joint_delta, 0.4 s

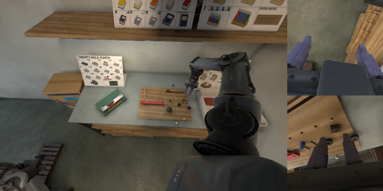R joints 52 90 -101 60 -67 43 -48, 150 -674 87, -12 45 -88, -97 -26 0, 33. L joints 34 6 -4 74 22 -109 14, 604 303 151, 0 0 -100, 58 -82 0, 94. Torso joints 573. Base. Camera 200 -57 812, 30 -44 -85, -82 -57 0

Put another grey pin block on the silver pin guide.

R469502478557610487587500 B500500500
